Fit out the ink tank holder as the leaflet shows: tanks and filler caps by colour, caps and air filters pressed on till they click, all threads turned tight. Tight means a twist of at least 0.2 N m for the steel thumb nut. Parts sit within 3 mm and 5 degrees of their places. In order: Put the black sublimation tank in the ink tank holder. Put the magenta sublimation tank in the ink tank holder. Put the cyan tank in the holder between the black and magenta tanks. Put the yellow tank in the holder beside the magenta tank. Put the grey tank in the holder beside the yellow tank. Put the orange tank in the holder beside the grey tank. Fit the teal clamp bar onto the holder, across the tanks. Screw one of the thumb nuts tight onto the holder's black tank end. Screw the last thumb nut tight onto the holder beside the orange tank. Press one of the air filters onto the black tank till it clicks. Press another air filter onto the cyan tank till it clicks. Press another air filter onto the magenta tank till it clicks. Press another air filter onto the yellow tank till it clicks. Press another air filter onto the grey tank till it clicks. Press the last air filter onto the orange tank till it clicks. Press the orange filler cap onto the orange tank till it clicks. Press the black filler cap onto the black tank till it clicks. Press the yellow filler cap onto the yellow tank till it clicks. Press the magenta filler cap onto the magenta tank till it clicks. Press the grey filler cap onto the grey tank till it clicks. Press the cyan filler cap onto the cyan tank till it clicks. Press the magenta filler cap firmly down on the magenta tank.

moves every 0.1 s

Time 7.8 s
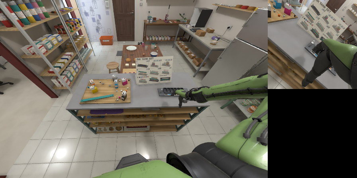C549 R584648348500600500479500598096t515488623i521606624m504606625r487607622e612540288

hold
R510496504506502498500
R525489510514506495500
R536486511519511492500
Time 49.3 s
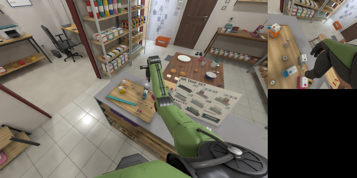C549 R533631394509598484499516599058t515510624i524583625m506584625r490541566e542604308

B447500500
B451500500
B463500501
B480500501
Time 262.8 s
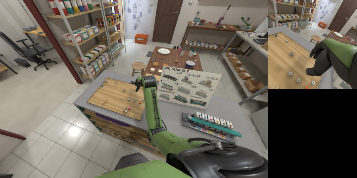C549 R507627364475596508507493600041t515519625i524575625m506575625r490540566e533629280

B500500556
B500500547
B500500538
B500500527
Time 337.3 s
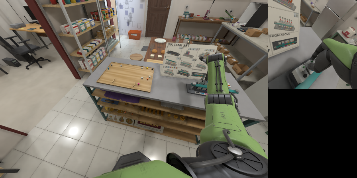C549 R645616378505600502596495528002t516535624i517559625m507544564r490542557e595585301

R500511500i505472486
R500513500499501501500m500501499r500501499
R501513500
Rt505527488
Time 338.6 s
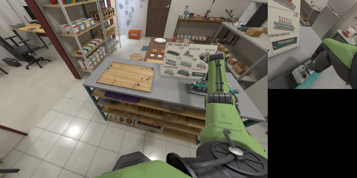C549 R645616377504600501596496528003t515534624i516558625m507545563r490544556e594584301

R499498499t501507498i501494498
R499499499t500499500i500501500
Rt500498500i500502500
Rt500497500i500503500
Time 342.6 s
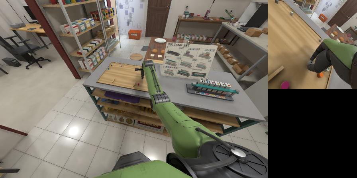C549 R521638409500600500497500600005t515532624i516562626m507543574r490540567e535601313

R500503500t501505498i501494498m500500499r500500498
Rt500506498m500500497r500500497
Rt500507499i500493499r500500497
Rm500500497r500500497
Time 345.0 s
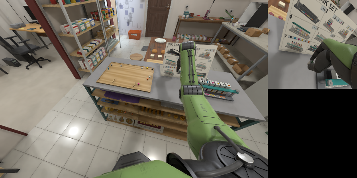C549 R594609396498599488563511577004t515534624i516560625m507545566r490541558e570586316

R560487482502517498500
R559488481503517497500
R559489480503516497500
R559493479503516497500
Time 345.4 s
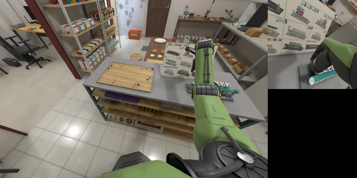C549 R616605390499600491578506562004t515534624i516560625m507545566r490541558e582582311

R559495479504516496500
R558498478505516496500
R557501477506516496500
R554505477506516495500
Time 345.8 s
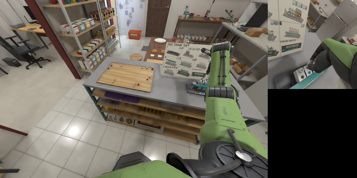C549 R641604381502600498591499542004t515534624i516560625m507545566r490541558e593579305

R547510480506514495500
R528517488503509497500
R510523496
R500517500
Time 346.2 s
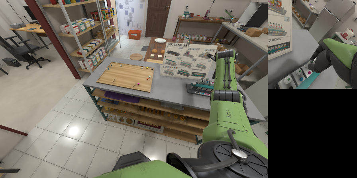C549 R654610376506600502596493529004t515534624i516560625m507545566r490541558e597579301

R498507500
hold
hold
hold
hold
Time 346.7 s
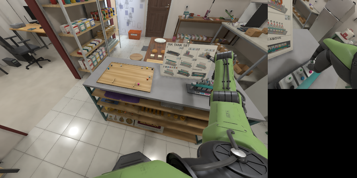C549 R654612376507600502596493528004t515534624i516560625m507545566r490541558e597580301

R498502500500501500500t501509498i502490497m500500499r500501499
R498504499t501510497m500500498
R498504499t501511497i502489496r500501498
Rm500500498
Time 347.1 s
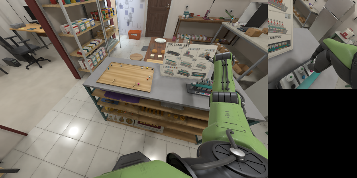C549 R654614375507600502596493528003t515534624i517559625m507545564r490543557e597581300

R500501500
R500502500i501490497
R500504500500501501500
R499504500
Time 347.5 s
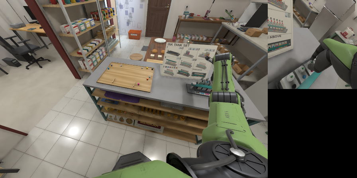C549 R654615375506600502596494527003t515534624i516559625m507545563r490543556e597581301

R500502500500500500500
hold
hold
hold
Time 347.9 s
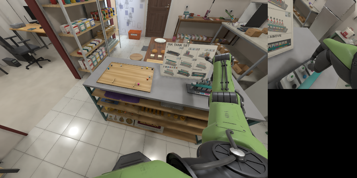C549 R654615375506600502596493527003t515534624i516559625m507545563r490543556e597582301

R499502500t503518494i503482493
R499505500t504527488i505473487
R499507500501500499500t504528488i504473487
R499508500i504473487
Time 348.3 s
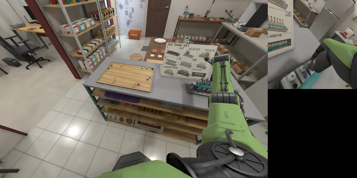C549 R654616376508600503596492527002t515535624i516559625m507545563r490543556e597582301

R500511500i505472487
R500513500i505473487
R500513500499500500500
Rt504525490i504474488
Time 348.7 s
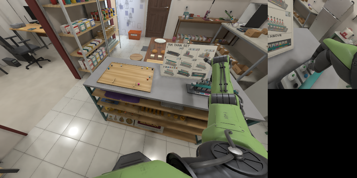C548 R654617376509600504596491527001t514536624i516559625m507545563r490543556e597583300

R501507500
R501503500
R501499501
R500495500
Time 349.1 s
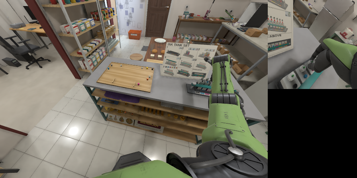C549 R654616375508600503596492527002t515535624i517559625m507545563r490543556e597583300

R500495500t504524490i503475489
hold
Ri503476489
R499496500t504523491
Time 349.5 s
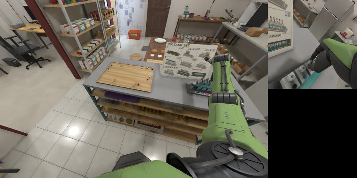C549 R654616375508600502596492527002t515535624i517559625m507545563r490543556e597583300

Rt503518494i501483493
R499498499t502506498i502494498
R499499499t500499500i501501500
R499500499t500498500i501502500
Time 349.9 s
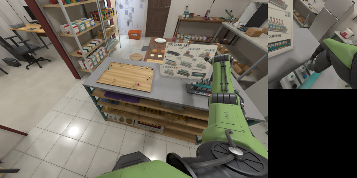C549 R654616375508600503596492527005t515533624i517560625m507545563r490543556e597583300

Rt500497500i501503500
Rt500497500i501504500
R500498500t500497500i499504500m500499505r500498504
R500486500m500500506r500499505
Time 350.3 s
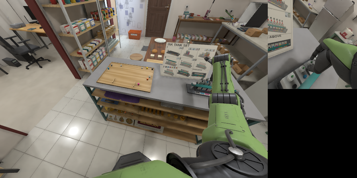C549 R654615375508600503596492527010t515529624i517565625m507544566r490541558e597583300

R497473500500499501500t500496500i498504500m499500507r500499505
R481471505497494501500t501494500i499505500m499500506r500499506
R463477512495488501500t500495500i499504500m500499504
R449487517493484501500t500497500m500500503
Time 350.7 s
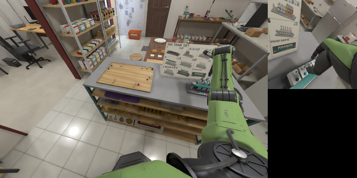C549 R646605378507600500593494535017t515524624i516569625m506544572r490540564e595581302

R444494518493482502500r500500502
R441500518494482502500r500500501
R441503517495482502500m500500501
R440507516495482502500
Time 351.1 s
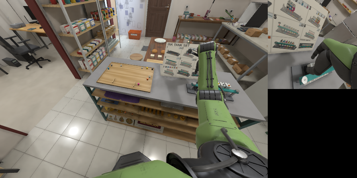C549 R622604385506600493581500559018t515523624i515570626m506544574r490540566e587585307

R440508515496482502500
R440510514496483502500
R440512513497483502500
R440513512498483502500
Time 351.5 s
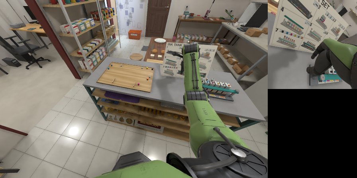C549 R594609391506599488561505579018t515523624i515570626m506544574r490540566e575591310

R440514511498483502500
R439514510499483502500
R439514508500483502500
R439514507501484503500
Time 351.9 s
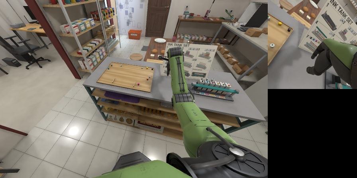C549 R569615394506599489539508592018t515523624i515570626m506544574r490540566e563598312

R439514506501484503500
R438514505502484503500
R439514504503484503500
R439513503504485503500
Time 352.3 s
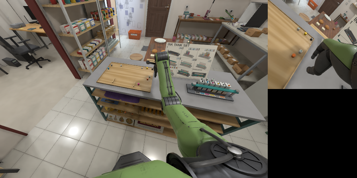C549 R544621396504600494516506599018t515523624i515570626m506544574r490540566e550603311

R441513501505485504500
R448511500504488504500
R458508500504490503500
R475505500
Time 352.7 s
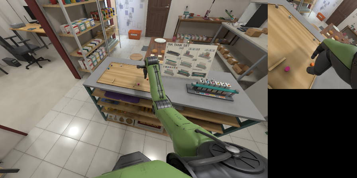C549 R524625397500600500499500600018t515523624i515570626m506544574r490540566e539607308

R491502499501498501500
R498500500
hold
B500500502
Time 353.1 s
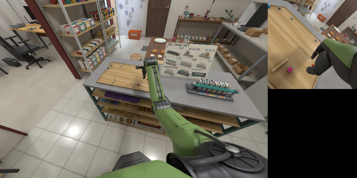C549 R523626397500600500498500600018t515523624i515570626m506544574r490540566e537608307

B500500512
B500500529
R499500500 B500500545
R498500500 B500500552
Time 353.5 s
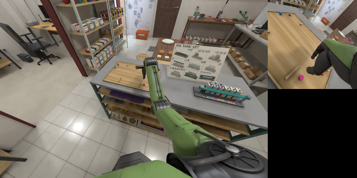C549 R522626397500600500498500600018t515523624i515570626m506544574r490540566e537608308

B500500547
B500500532
B501500513
R502499500 B508500501
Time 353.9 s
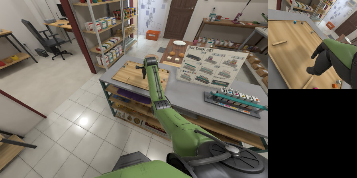C549 R523625397500600500498500600018t515523624i515570626m506544574r490540566e537608308

R501500500 B520500498
B533500499
B544500500
R499502503 B553500500
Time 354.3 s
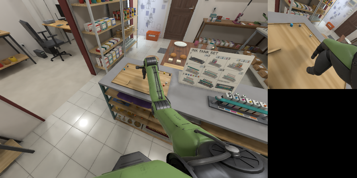C549 R523626397500600500499500600018t515523624i515570626m506544574r490540566e538608305

B560500500
B564500500
B566500500
B565500500
